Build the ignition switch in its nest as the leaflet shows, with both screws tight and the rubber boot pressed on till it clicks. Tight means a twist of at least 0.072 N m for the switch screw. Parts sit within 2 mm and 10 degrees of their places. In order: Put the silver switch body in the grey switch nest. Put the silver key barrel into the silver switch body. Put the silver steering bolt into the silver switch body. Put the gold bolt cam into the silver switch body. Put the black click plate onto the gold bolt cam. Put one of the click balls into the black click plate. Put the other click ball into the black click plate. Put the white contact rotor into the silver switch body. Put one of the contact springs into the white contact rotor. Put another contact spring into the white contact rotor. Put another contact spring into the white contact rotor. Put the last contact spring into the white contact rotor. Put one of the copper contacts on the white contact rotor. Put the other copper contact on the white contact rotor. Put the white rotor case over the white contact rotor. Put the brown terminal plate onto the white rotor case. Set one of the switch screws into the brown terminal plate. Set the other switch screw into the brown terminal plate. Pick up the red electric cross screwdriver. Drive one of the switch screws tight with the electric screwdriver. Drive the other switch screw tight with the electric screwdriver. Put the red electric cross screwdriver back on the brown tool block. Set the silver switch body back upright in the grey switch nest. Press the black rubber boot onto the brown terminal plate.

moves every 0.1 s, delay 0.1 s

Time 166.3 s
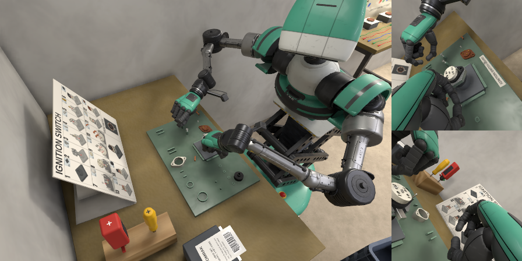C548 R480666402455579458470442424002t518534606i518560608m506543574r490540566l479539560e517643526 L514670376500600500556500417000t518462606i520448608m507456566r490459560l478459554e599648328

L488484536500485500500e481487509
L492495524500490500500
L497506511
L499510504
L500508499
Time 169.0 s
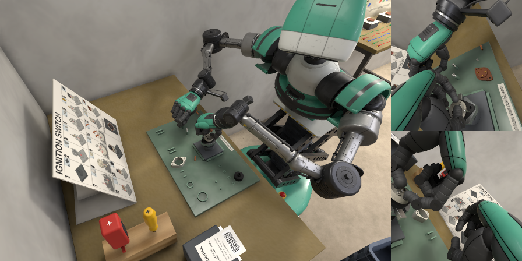C548 R480666402455579458470442424002t518534606i518560608m506543574r490540566l479539560e517643526 L508668391500600499574499432000t517464606i519442608m507456571r490459562l479461556e592646332

Lm500500502r500500502l500500502
Lr500500502
hold
Ll500500501
L501499500t500502500i500499500r500501501
L502493501
L503488503500501500500t500501500
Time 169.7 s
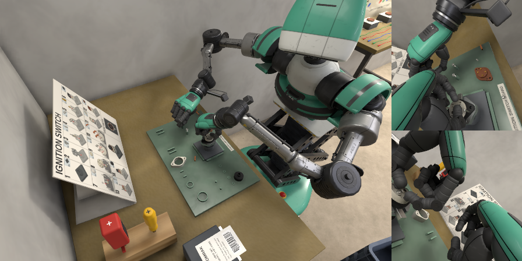C548 R480666402455579458470442424002t518534606i518560608m506543574r490540566l479539560e517643526 L508667391500600499574499433001t518465606i519441608m507456574r490460566l478461559e592645332

L505488506500504500500
L508494509500509500500
L510499510500513500500
L511503511500516500500
L511506512500518500500
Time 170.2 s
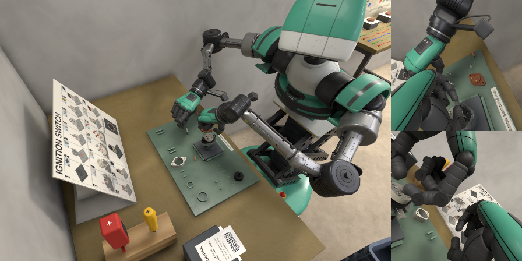C548 R480666402455579458470442424002t518534606i518560608m506543574r490540566l479539560e517643526 L512665396500600499562499421001t518465606i519441608m507456574r490460566l478461559e591645333

L512508513500519500500
L513508513500519500500
L513508513500518500500
L512510512500517500500
L511514511500515499500e498505504
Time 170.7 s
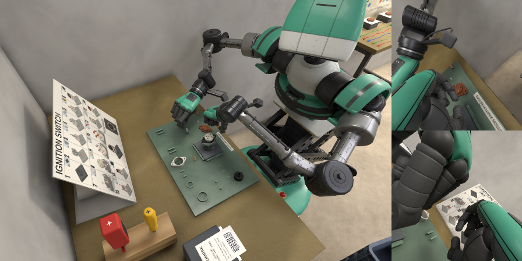C548 R480666402455579458470442424002t518534606i518560608m506543574r490540566l479539560e517643526 L518669402499600499533499406001t518465606i519441608m507456574r490460566l478461559e589649335

L508523508500509499500e502508502
L505531505e505513500
L502530502e506514499
L501521500
L500509500
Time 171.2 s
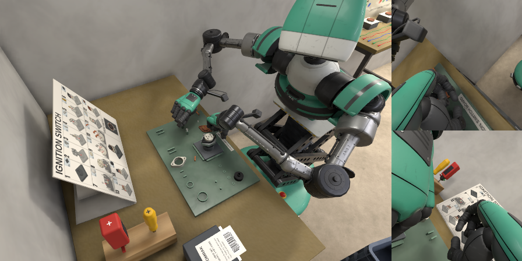C548 R480666402456579458470443424002t518534606i518560608m506543574r490540566l479539560e517643526 L520681404500600499526499403001t518465606i519441608m507456574r490460566l478461559e590653335

hold
hold
L500500500
hold
L500502500
L500504500
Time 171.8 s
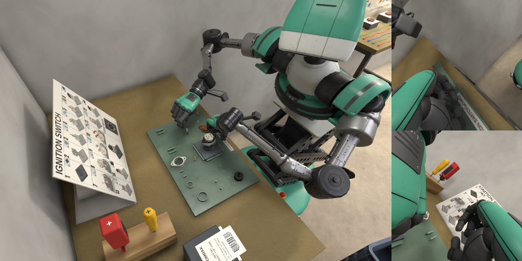C548 R480666402455579458470442424002t518534606i518560608m506543574r490540566l479539560e517643526 L520683404500600499526499403001t518465606i519441608m507456574r490460566l478461559e591654335

L500507500
L500507500
L501505500
hold
hold
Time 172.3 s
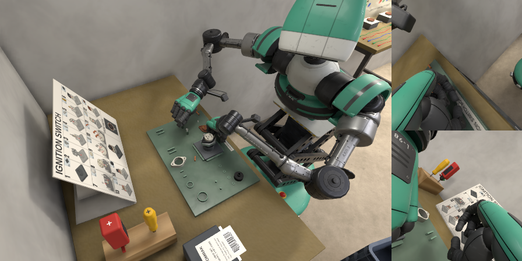C548 R480666402455579458470442424002t518534606i518560608m506543574r490540566l479539560e517643526 L520686404500600499526499403001t518465606i519441608m507456574r490460566l478461559e591656336

hold
Lt500495500i500505500
hold
Li501505500
Lt500497500i501504499
Lt500502500i500501499
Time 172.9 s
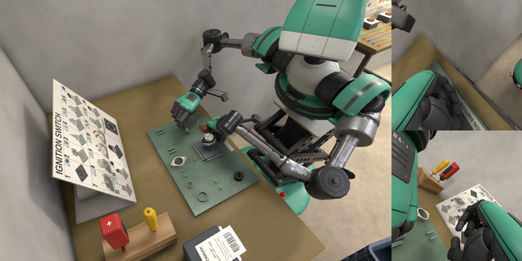C548 R480666402455579458470442424002t518534606i518560608m506543574r490540566l479539560e517643526 L520686404500600499526499403000t518461607i519446608m507456574r490460566l478461559e591656336

Lt500500498i500502498m500500499r500500499l501499499
Lt500498498i500503498m500500497r500500497l501499498
Li500503499l501500497
L500499501m500500497r500500497l500500497
L500496500m500500497r500500497
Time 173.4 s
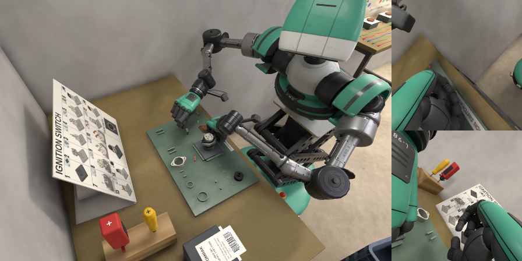C548 R480666402455579458470442424002t518534606i518560608m506543574r490540566l479539560e517643526 L520686404500600499526499403000t517462606i519447608m507456571r490460563l479461556e591656336

L500494500m500500497l500499498
L500492500m500500497r500499498
L500493501
hold
Lt501497499r500499499l500500499
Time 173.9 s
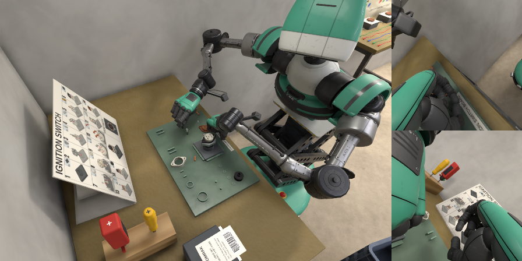C548 R480666402455579458470442424002t518534606i518560608m506543574r490540566l479539560e517643526 L520683405500600499526499403000t517462606i519448608m507456567r490459560l479460554e591655336

hold
hold
L501492500
L500482499
L498470498
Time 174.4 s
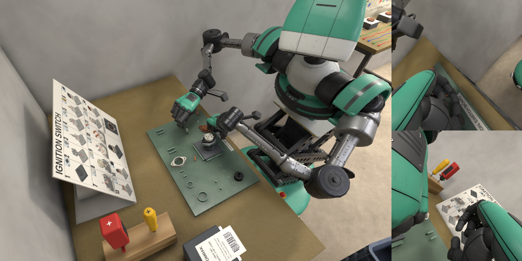C548 R480666402455579458470442424002t518534606i518560608m506543574r490540566l479539560e517643526 L520680404500600499526499403000t518461606i519448608m507456567r490459559l478460554e590653336

L496463496
L491465492500495500500
L485474486500489500500
L481485482500484500500e501488496
L480492480501482500500e503490495
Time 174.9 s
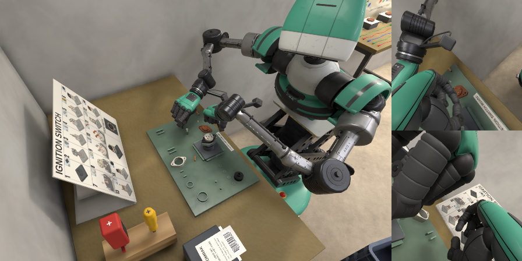C548 R480666402455579458470442424002t518534606i518560608m506543574r490540566l479539560e517643526 L516666400500600499535499406000t518461606i519448608m507456567r490459559l478460554e588648336

L479496480500481500500
L479498480500482500500
L482498484500486501500i501503498
L488500488500489501500
L493503493
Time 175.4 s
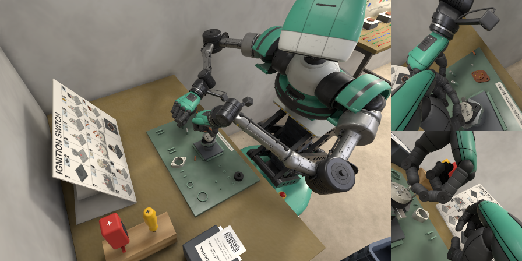C548 R480666402455579458470442424002t518534606i518560608m506543574r490540566l479539560e517643526 L506664391500600500562500421000t518461606i519448608m507456567r490459559l478460554e588644334

L496506496
L498505499
hold
hold
L501500500
L501500500500499500500
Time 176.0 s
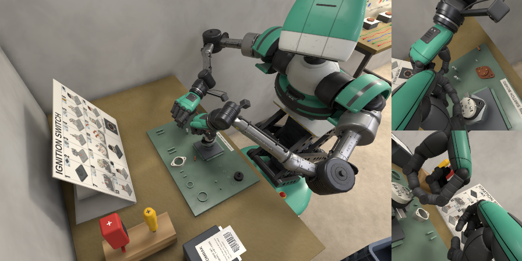C548 R480666402455579458470442424002t518534606i518560608m506543574r490540566l479539560e517643526 L504666390500600500563500422000t518462606i520448608m507456567r490459559l478460554e589645334

hold
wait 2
L500500500
L499502500
L499503501
L500503501
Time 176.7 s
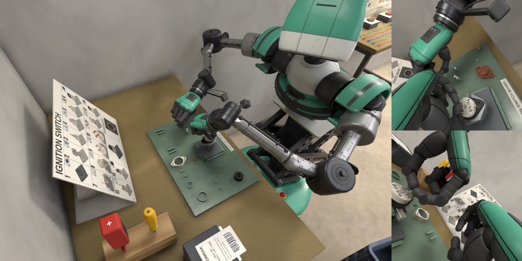C548 R480666402455579458470442424002t518534606i518560608m506543574r490540566l479539560e517643526 L504667389500600500564500423000t518462606i520447608m507456567r490459559l478460554e589645334

L500502500
L500502500
L500501500
hold
L501500500
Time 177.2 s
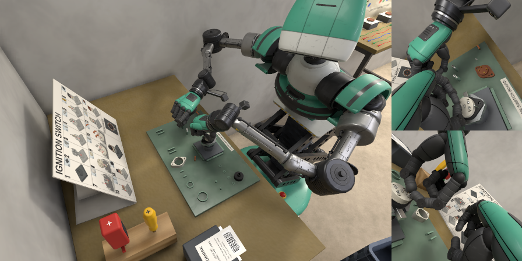C548 R480666402455579458470442424002t518534606i518560608m506543574r490540566l479539560e517643526 L504668390500600500564500423000t518462606i520447608m507456567r490459559l478460554e589646334

hold
hold
hold
hold
hold
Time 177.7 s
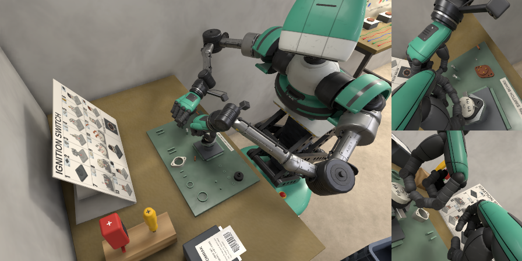C548 R480666402455579458470442424002t518534606i518560608m506543574r490540566l479539560e517643526 L504668390500600500564500423000t518462606i520447608m507456567r490459559l478460554e589646334

Lt500498499
Lt500499500i500501500
Lt500501500i500499500
Lt500502500i500498500
Lt500503500i500497500
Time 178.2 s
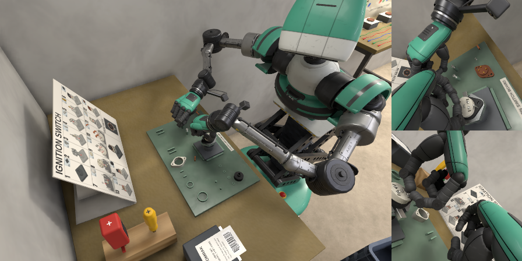C548 R480666402455579458470442424002t518534606i518560608m506543574r490540566l479539560e517643526 L504668390500600500564500423000t518462606i520447608m507456567r490459559l478460554e589646334

Lt500502500i499496500m500500503r500500502l500500502
Lm500500505r500501505l500500503
Lm499500506l500500503
Lt500499500m499500502r500501503
Lm500500502r500500502l500500502
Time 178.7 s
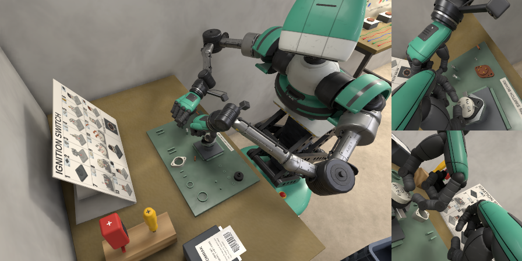C548 R480666402455579458470442424002t518534606i518560608m506543574r490540566l479539560e517643526 L504668390500600500564500423000t518464606i519443608m506456572r490460564l478460557e589646334

Lm500500502
hold
Lr500500501
Rt500501500i500499500 Lt500501500i500499500l501501501
R501500502500499499500 L500495499t500502500i500498500
R503502505502498498500 L500488497t500502500
R505504509504496496500 L500485493501498502500
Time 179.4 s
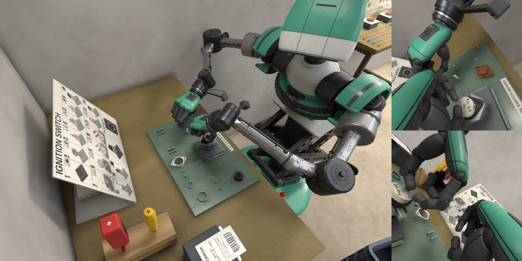C548 R481666403457580458470444423001t518535606i518559608m506543574r490540566l479539560e517643527 L504666389500600500564500423001t518465607i519441608m506456574r490460566l479461559e589645334

R508506512507495494500 L500489489502495504500
R509508515509494491500 L500495487503491506500
R511510518511492490500 L501499487504488509500
R511510520512491490500 L501501487504486511500
R513510520512491490500 L502502484504485512500
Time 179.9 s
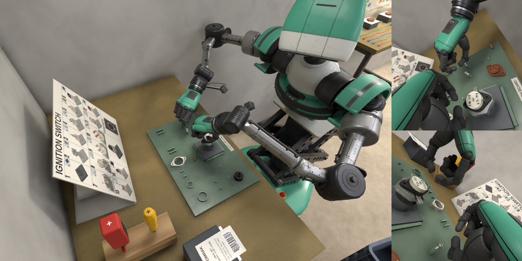C548 R486671411473591468473461412001t518535606i518559608m506543574r490540566l479539560e520637532 L504664383487599504575512435002t518465607i519441608m506456574r490460566l479461559e597647329

R513510519513491490500 L501502482504485512500
R513511519513491490500 L501503481503486512500e530506489
R513511519513491490500 L501504481502486512500
R513511520514491491500 L501504481501485512500
R513510518513491492500 L501504482501485512500
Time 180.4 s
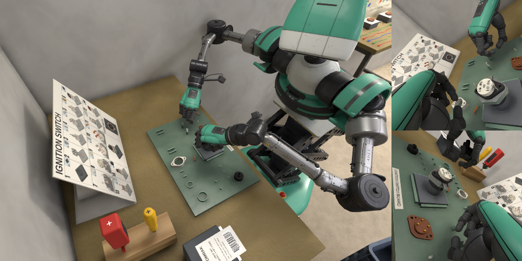C548 R493677422492599486482485403001t518535606i518559608m506543574r490540566l479539560e521635533 L503665373466594502584532457002t518465607i519441608m506456574r490460566l479461559e612651324

R511509515512492493500 L500503482500486513500
R508508511509494495500 L500503482499486513500
R504508507 L500503483498485512500
R502506503502499499500 L500503484498486511500
L500503486498488511500
